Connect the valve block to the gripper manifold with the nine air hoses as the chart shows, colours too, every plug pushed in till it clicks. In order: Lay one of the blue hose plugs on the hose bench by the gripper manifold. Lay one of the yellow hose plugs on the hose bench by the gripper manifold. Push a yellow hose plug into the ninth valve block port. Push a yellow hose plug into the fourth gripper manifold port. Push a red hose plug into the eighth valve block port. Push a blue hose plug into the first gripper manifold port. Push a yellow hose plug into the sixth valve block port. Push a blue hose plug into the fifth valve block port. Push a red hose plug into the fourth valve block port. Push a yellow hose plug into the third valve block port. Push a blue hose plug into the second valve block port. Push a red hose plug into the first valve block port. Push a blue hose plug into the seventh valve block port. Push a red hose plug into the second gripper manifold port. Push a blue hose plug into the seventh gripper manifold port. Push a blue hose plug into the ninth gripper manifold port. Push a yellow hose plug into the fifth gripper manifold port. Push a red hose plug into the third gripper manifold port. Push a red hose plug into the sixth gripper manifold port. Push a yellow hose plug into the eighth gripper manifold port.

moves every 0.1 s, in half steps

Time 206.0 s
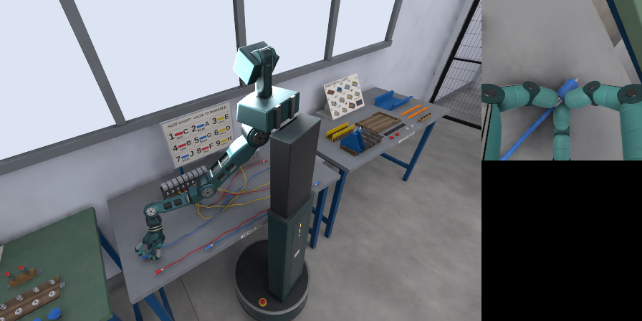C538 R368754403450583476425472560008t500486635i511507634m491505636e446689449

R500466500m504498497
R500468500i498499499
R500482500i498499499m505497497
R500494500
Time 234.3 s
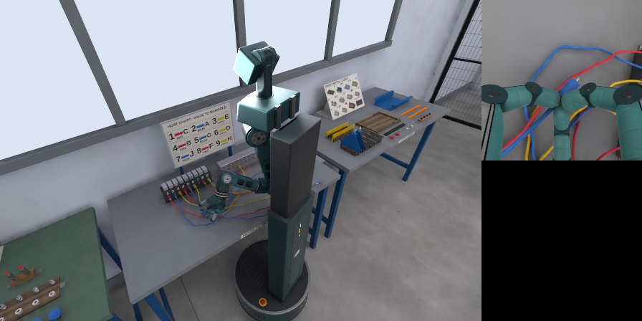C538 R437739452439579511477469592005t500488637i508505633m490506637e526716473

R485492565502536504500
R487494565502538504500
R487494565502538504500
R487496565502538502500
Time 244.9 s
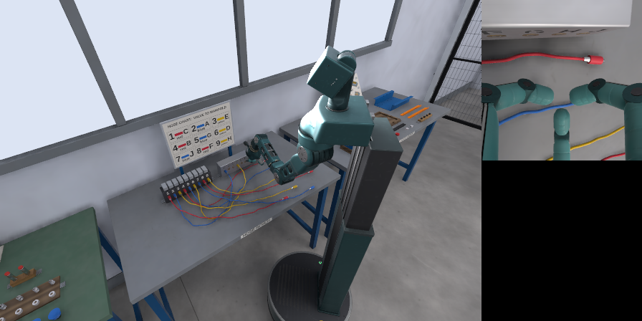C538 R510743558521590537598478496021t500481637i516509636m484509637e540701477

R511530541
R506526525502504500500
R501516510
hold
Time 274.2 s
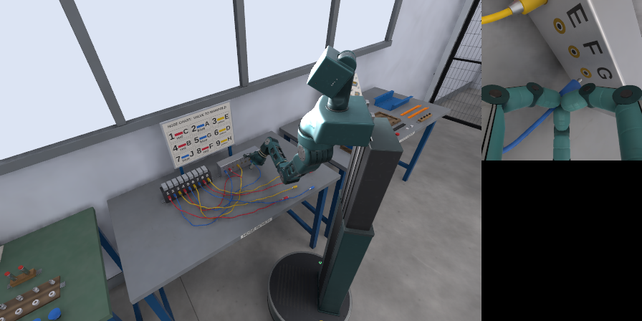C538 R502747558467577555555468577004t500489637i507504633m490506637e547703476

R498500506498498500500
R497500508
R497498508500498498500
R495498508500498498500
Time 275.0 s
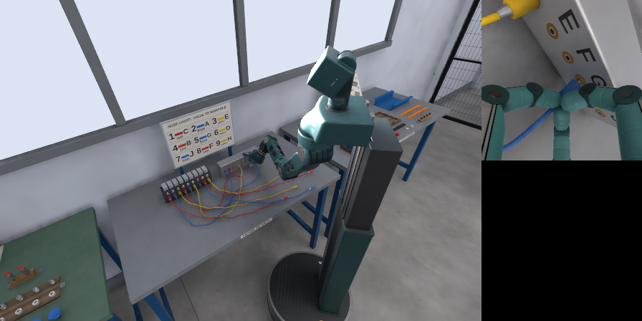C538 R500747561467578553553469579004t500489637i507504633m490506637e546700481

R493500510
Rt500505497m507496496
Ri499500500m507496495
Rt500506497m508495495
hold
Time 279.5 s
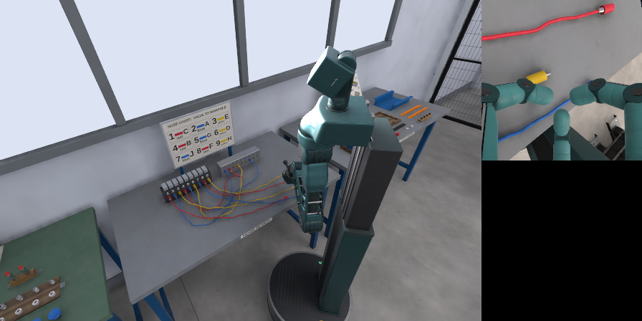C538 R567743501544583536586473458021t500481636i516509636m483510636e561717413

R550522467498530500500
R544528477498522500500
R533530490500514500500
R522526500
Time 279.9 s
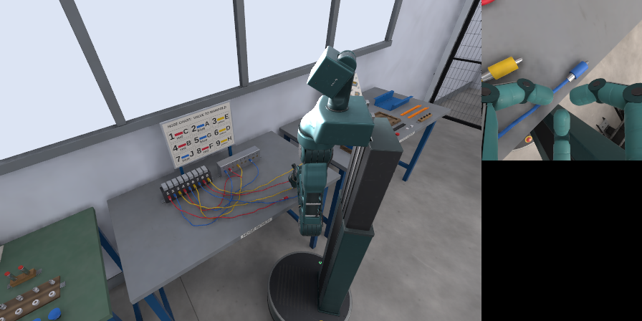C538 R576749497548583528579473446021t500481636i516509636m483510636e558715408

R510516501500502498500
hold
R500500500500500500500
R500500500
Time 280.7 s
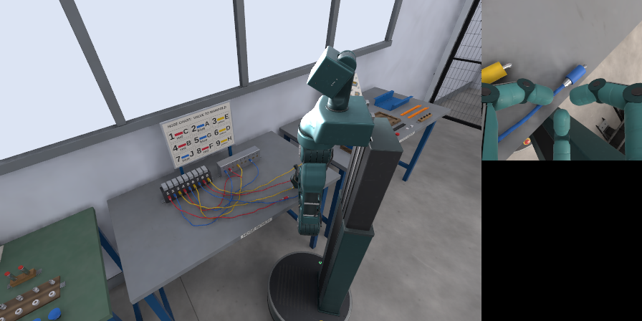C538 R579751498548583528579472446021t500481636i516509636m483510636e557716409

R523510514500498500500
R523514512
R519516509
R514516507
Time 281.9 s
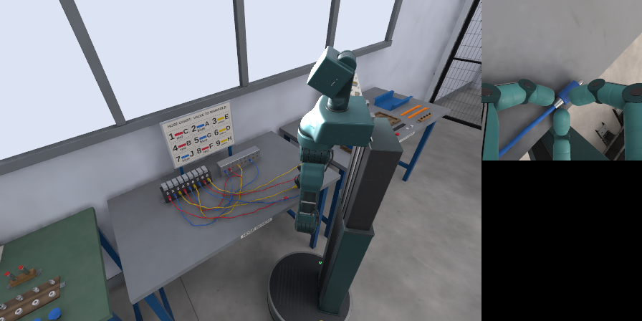C538 R585757502547583529580473447017t500484636i515509636m485509636e555716413

Rm504498500
R500506498t500504500i501500500m504498500
Rm504498500
Rt500504500i501501501m504498500
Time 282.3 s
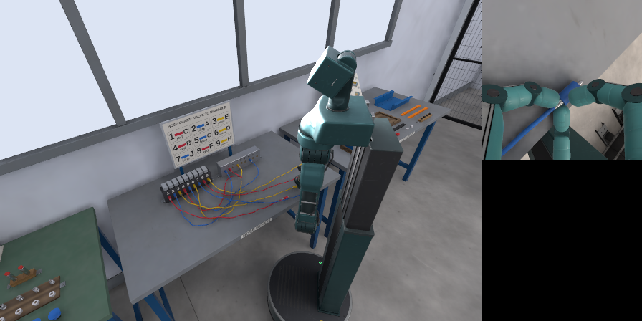C538 R585757502548583529580473447012t500488636i515509635m489506637e555716413

Rt500499500i500500501m501500500
Rt500501499i497498499m503498497
Rt500502498i496497498m504498496
hold
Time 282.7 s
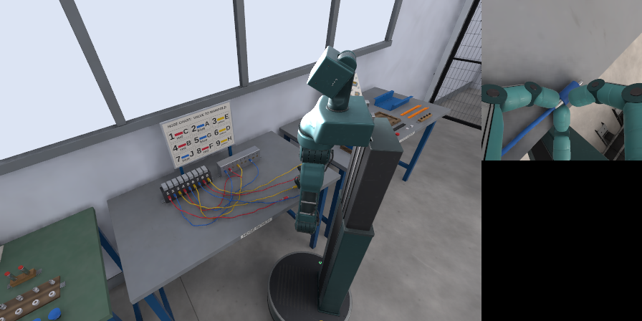C538 R585757502548583529580472447011t500488636i514508635m489506636e555716413

hold
hold
Ri498499500
R500506500
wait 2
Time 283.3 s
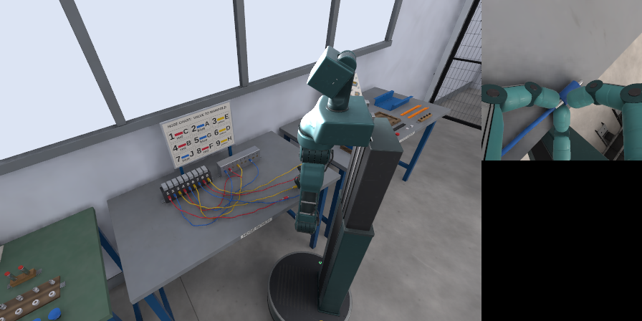C538 R585757502548583529580472447010t500488636i513508634m489506635e555716413

R500502498
R500496498
R500486498
R500472500t500502498i500500501m503498498
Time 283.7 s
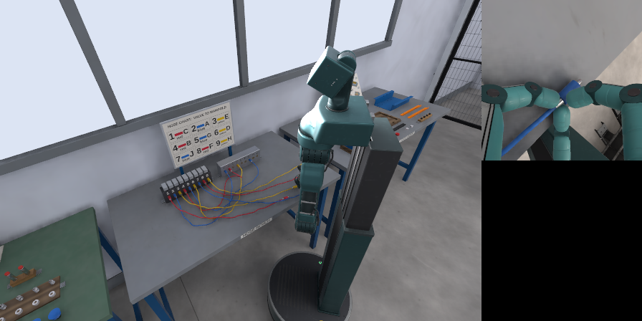C538 R585756501548583529580472447009t500488636i513507634m489506635e555716413

R500466500t500502499i498499500m504498498
R500466500
R500474500i498499499
hold
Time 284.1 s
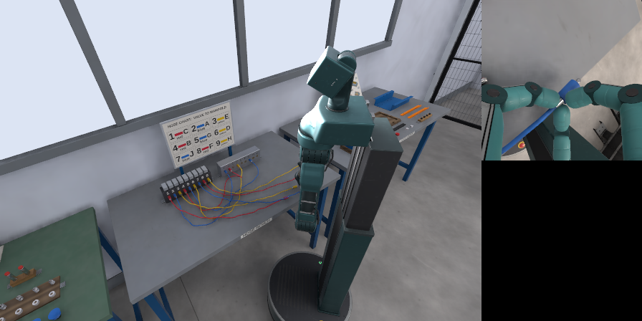C538 R585749501548583529580472447008t500488636i512507635m490506636e556717415

hold
hold
R491496509500494500500
R481492519500486498500
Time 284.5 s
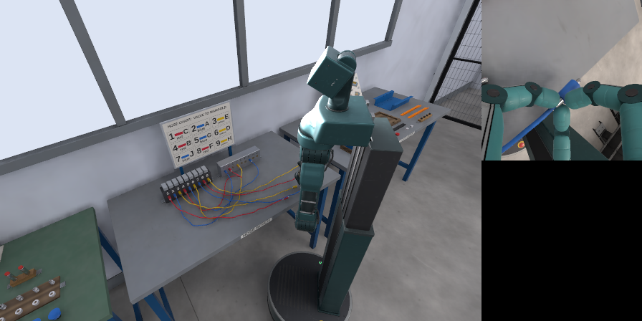C538 R584748502547583530581472449008t500488636i511506634m490506636e556717415

R470490526500478498500
R462486531502472500500
R455484539502468500500
R451482543502464498500
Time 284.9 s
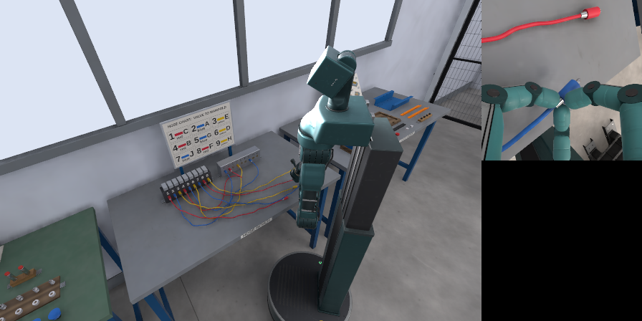C538 R578746508542582538588472462008t500488636i511506634m490506636e558718420

R449482544502462498500t500503498i499499500m505497497
R451482545502462498500t500504498i498499499
R451484545502462500500i497498499m506496496
R449486544502462500500
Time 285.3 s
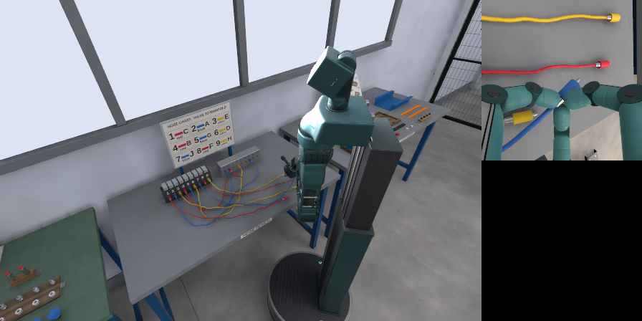C538 R565742519530581551595470492007t500488636i510506634m490506636e560718429

R451486545502464500500t500505497
R451488545502464500500i499499500m506497496
R451490545502462500500i498499500m507496496
R449492544502462500500t500504498i500500501m505497497
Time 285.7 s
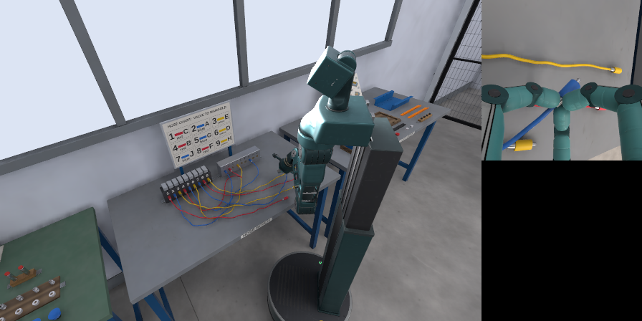C538 R553739529515580559594470518005t500489636i509505633m490506637e560718440

R451494547504462500500
R451496547504462500500m506497496
R451498545502462500500
R451498545502462502500
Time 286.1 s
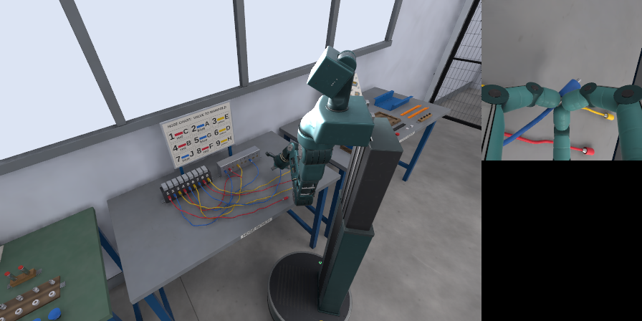C538 R542738540497578562585469543005t500489637i508505633m490506637e559715452

R451500547502462502500
R451502547502462500500
R448506548502464500500
R446510552502464502500
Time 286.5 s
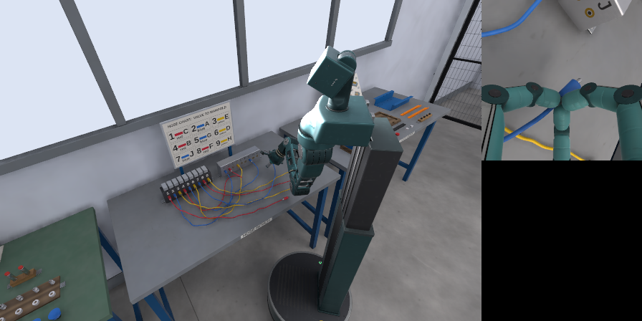C538 R530739550480577560570468565005t500489637i508505633m490506637e558711465

R444518558502466502500
R448524560502472500500t500505497i499500500m507496495
R458526553502482500500
R469524542502492500500m508496495
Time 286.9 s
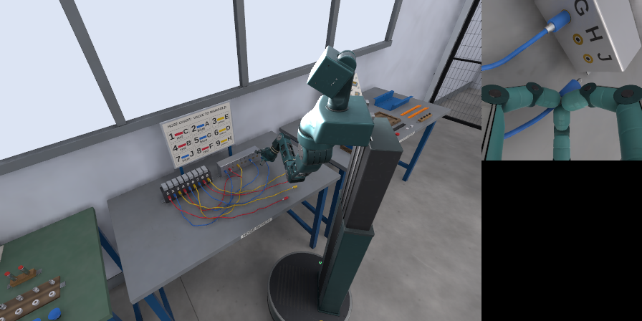C538 R519744562467576555555468577004t500489637i508505633m490506637e555703479

R480518529t500506497i499499500
R487512517500498500500
R495506508m507496495
R500502502t500504497i502501501m506497496
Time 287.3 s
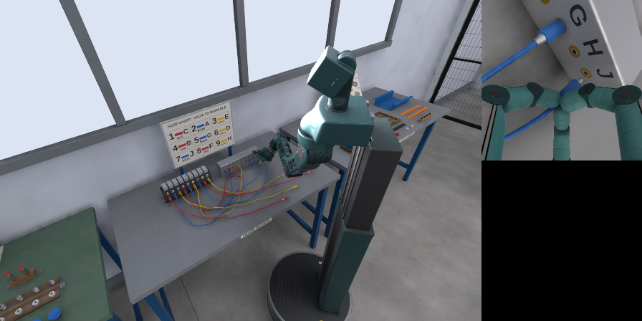C538 R515747567466576555553468578003t500489637i507504633m490506638e553699484

Rt500504498i502501502m505497497
hold
Rt500504497m506497496
R498500502t500505496i499500500m507496495
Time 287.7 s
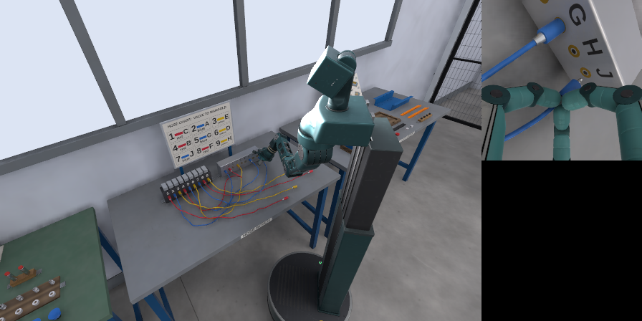C538 R516747567466576555553468578004t500489638i508505634m490506638e553699484

R498498504498500498500
R496498506496498498500
R496500506496498498500
R496500506
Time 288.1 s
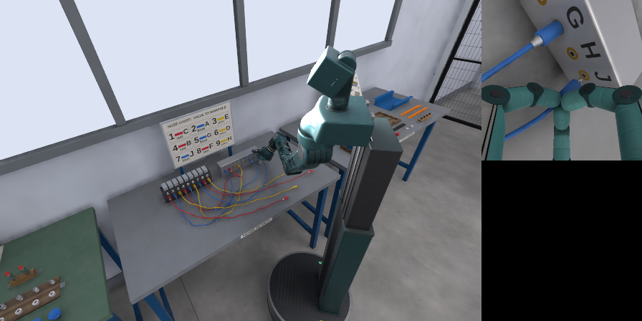C538 R515747568466578553552469579004t500489638i507504634m490506638e552697486

R495498508498500498500
R495500508t500504497i501501501m506496496
R495498508498500500500t500505497
R495498508i500500501m507496495
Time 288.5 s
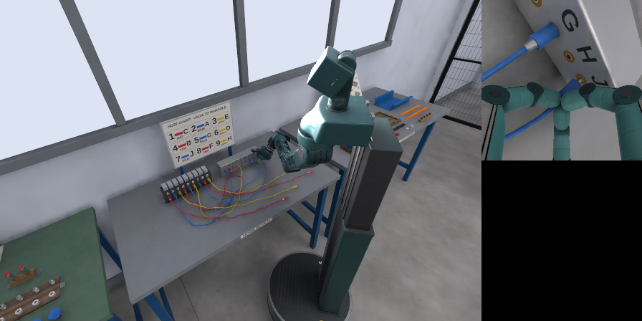C538 R514747570467579552552469580004t500489638i508504634m490506638e551695488

R493498510i499500500
Rt500506496i499499499m508495494
Rm509495494
Ri499499499
Rt500507496
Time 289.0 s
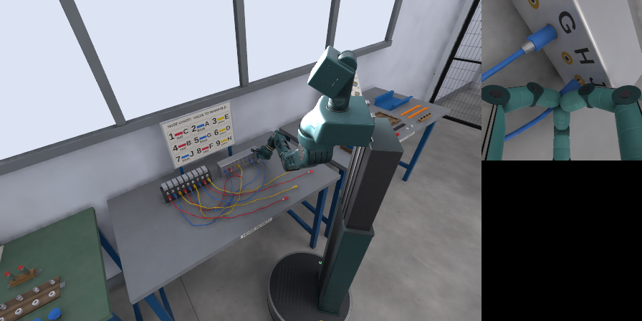C538 R514747570467579551552470580003t500489638i507504633m490506638e551694489

R495500508t500508494i497498498m511494492
R493500512t500513490i491495493m517490486
R489498517t500517486i486492488m522487479
R486496521t500518486
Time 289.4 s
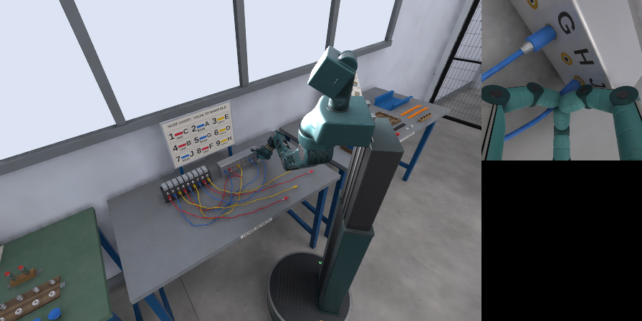C538 R513747570467580551552470580002t500489637i505503632m490506638e551693490

R484496525i488493488m523487479
R482496529
R482498529
hold
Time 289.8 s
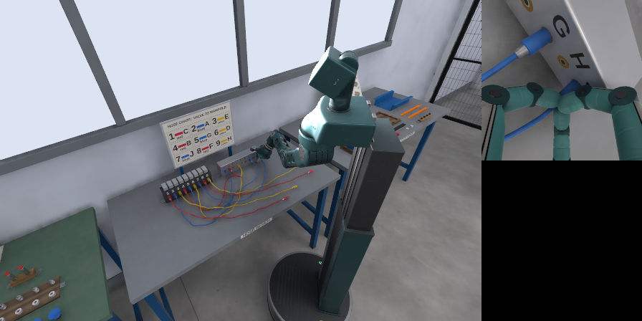C538 R513747571467580550552471580001t500489637i504502632m490506637e550690493

hold
R491496515
R498496506i489493489
R500496500t500512490i494496493m517490485
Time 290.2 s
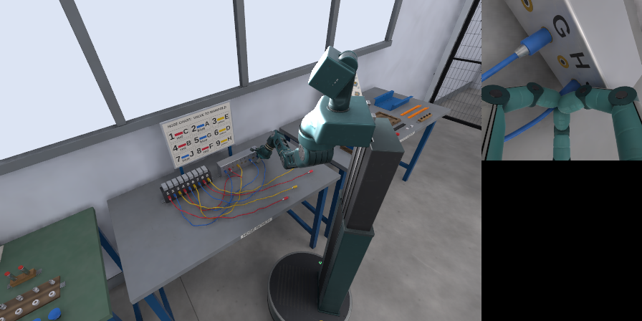C538 R513747571467579551552470580001t500489637i504502632m490506638e551692491

R502496494t500501496i504502500m504498494
R507496490t500493499i511506504m495503498
R509494483t500491500i511506504m493504499
R516476473t500491501m492505501
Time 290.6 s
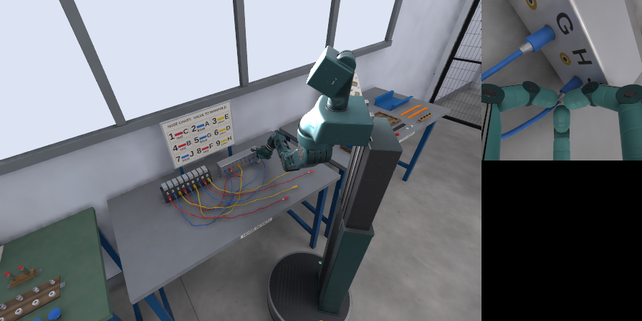C538 R514746570467579552552470580013t500484636i512507635m487507635e551695488

R520460467500504500500t500497500m496502501
R521464459500516500500i502501501
R521478453498528500500t500501500
R522490449498536500500
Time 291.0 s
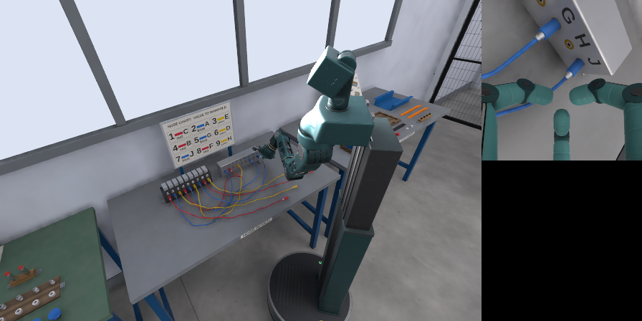C538 R519739561473579555561470573021t500481636i516509636m483510636e553703479

R519496451498538500500
R519502453498536500500
R519504453498536500500
R519506453500538500500
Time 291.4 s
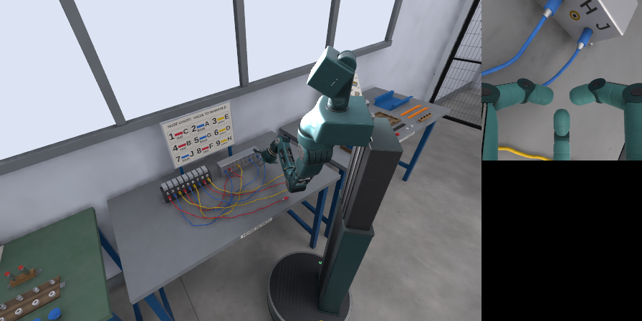C538 R523739552487580559577471557021t500481637i516509637m483510636e554710465

R519504453500538500500
R519504455498536500500
R519504455498536500500
R519504455498536500500
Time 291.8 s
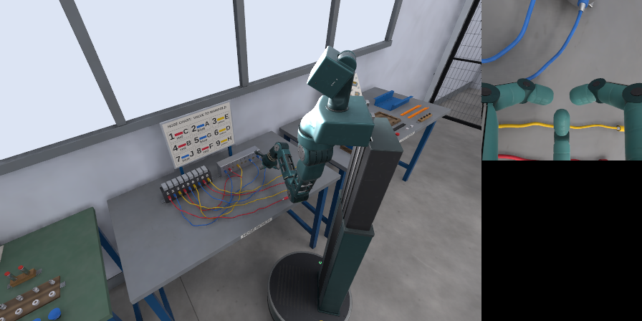C538 R528740541506581559591471530021t500481637i516509637m483510636e554715453

R519504455498536500500
R519504455500538500500
R519504455500538500500
R519504455498536500500
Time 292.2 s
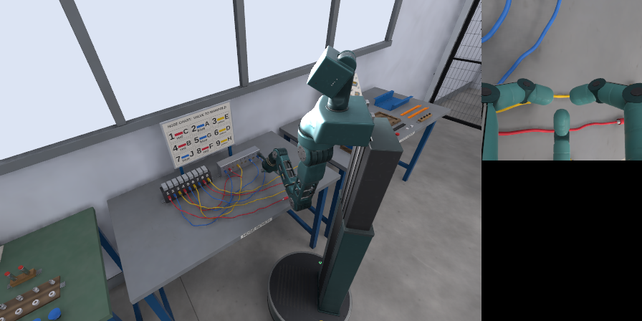C538 R533741531522581554596472504021t500481637i516509637m483510636e555717443

R519504455498536500500
R519504455500536500500
R521504455498538500500
R521504455498538500500
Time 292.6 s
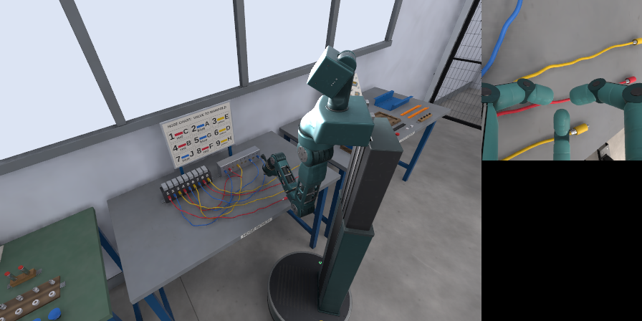C538 R537741522534582547594472481021t500481637i516509637m483510636e557718436

R519504455500536500500
R519504455500536500500
R521504457498536502500
R523508458498536502500
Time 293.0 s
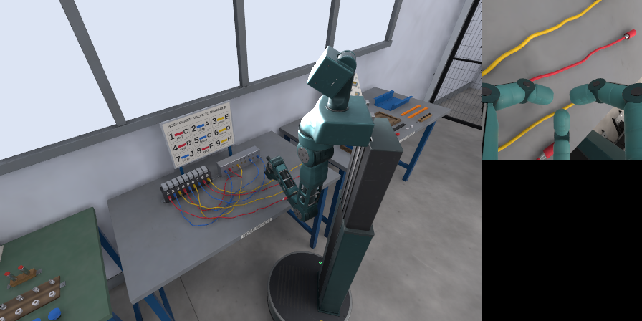C538 R543742510546583533584472453021t500481637i516509637m483510636e559718431

R525514460500536500500
R526522466500532500500
R526528474498526500500
R521530485498516500500
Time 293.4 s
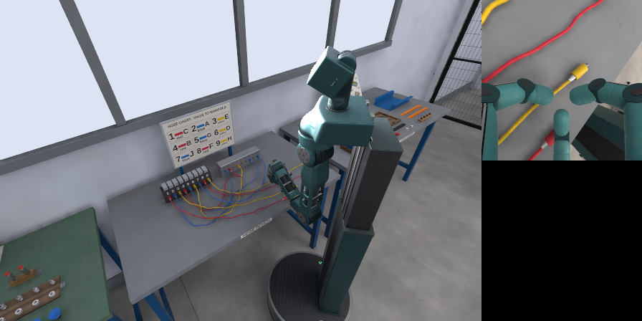C538 R548747503552583521570473435021t500481637i516509637m483510636e562718426

R516528495500508500500
R510518499
R504506500
hold
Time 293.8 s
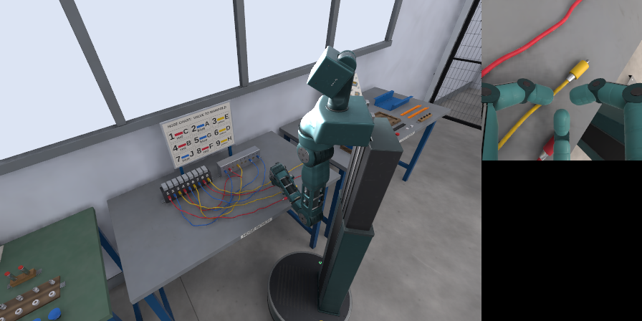C538 R551751502552583519568473432021t500481637i516509637m483510636e563718424

hold
R508502505500498500500
R518504507
R526508508500496500500
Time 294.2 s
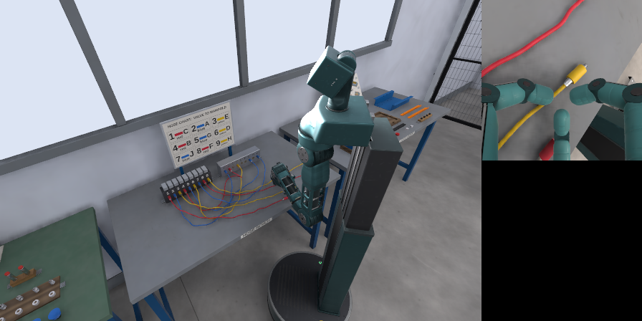C538 R553751503552583519569473433021t500481637i516509637m483510636e563718423

R528510508
R524514508500496500500
R520516507
R516516505
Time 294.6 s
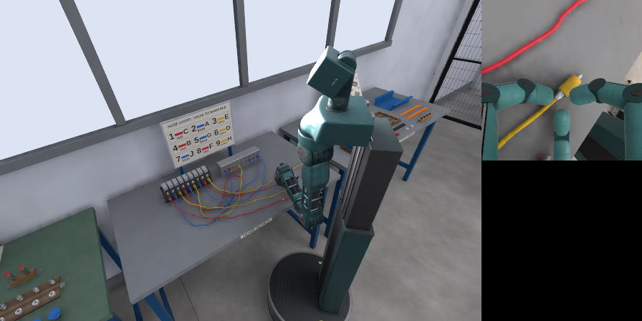C538 R558754505552583520570472434021t500481637i516509637m483510636e563718421

R510514505
R508512503
R504510502
R502506500500498500500
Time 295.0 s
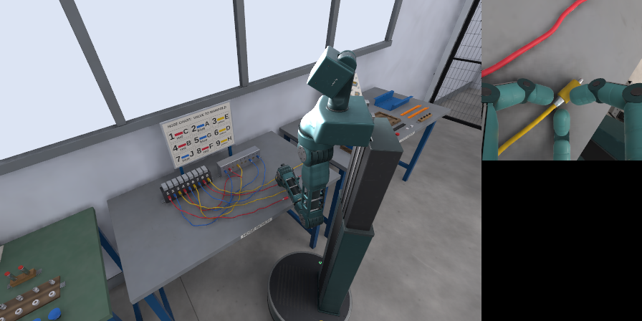C538 R560756505552583521571473435021t500481636i516509637m484509636e563718421

hold
Rt500505500i496497500m503498501
R502506500
Rt500505500i495497500m504498501
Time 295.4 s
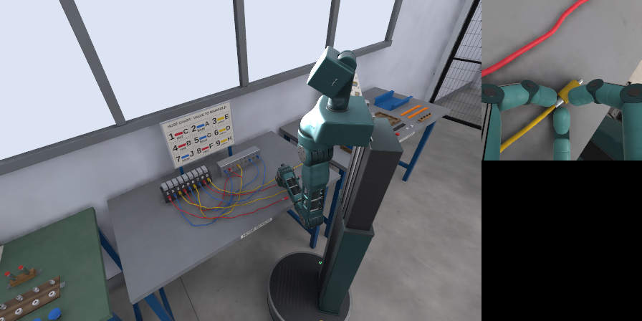C538 R560756505551583521571473435015t500485636i514508636m486508636e563718421

R500508500t500504500i501500500m504498500
Rt500504500m504497500
Rt500504500m504497500
R500506500t500500499m500500499
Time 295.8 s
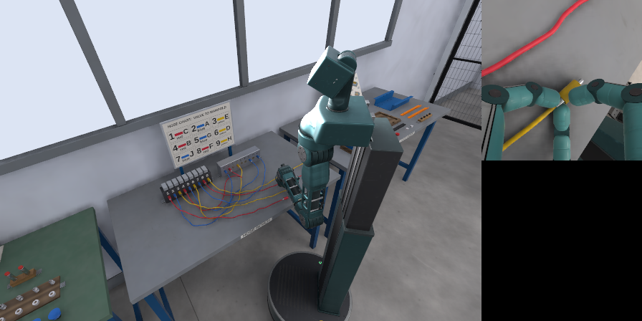C538 R560757505552583521571472435010t500489637i515509636m490506637e563718420

Rt500502498i496498498m503498497
Rt500503497i494497497m504497496
Rm505497497
Rt500504498
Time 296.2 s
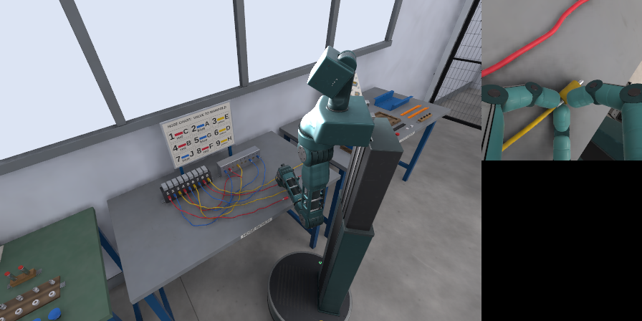C538 R560757505551583521571472435009t500489636i513507634m490506636e563718420

R500506500i495497498m506497496
Rt500505497m506496496
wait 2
R500508500
R500504500
R500498500
